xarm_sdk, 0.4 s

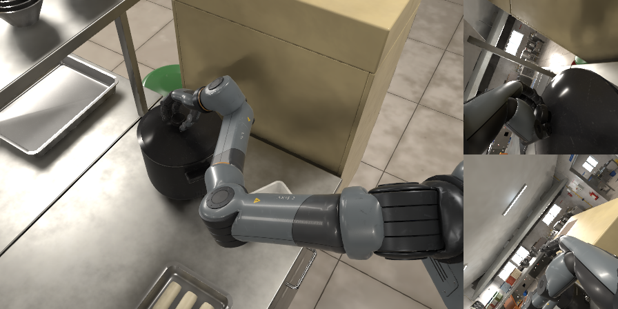R 463 -73 651, -23 97 6, 97 22 7, 96, tips 17 -13 122, 29 106 124, 6 107 125, -18 107 121. L 654 493 236, -4 45 -89, -92 -37 -15, 32, tips 18 -23 123, 26 -73 125, 6 -70 124, -14 -65 121. Camera -169 526 1120, 60 -13 -79, -22 -97 -1
right.set_servo_cartesian([463.5, -73.0, 651.0, 49.3, -84.9, -126.4])
right.set_gripper_position(850)
right.move_thumb(16.8, -12.7, 121.9)
right.move_index(29.1, 105.9, 123.5)
right.move_middle(5.6, 107.0, 124.6)
right.move_ring(-18.0, 106.8, 121.1)
left.set_servo_cartesian([653.8, 493.2, 236.1, -170.5, 25.1, -63.7])
left.set_gripper_position(282)
left.move_thumb(17.8, -23.1, 123.2)
left.move_index(25.9, -72.8, 124.7)
left.move_middle(5.6, -70.1, 124.4)
left.move_ring(-14.2, -65.4, 121.1)

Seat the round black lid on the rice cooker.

right.set_servo_cartesian([463.4, -72.5, 651.1, 49.5, -84.9, -126.5])
left.set_servo_cartesian([653.5, 492.0, 232.3, -169.4, 26.3, -63.3])
left.set_gripper_position(153)
left.move_thumb(20.4, -46.4, 116.1)
left.move_index(24.4, -57.0, 120.7)
left.move_middle(5.6, -61.7, 121.7)
left.move_ring(-14.4, -65.3, 121.2)
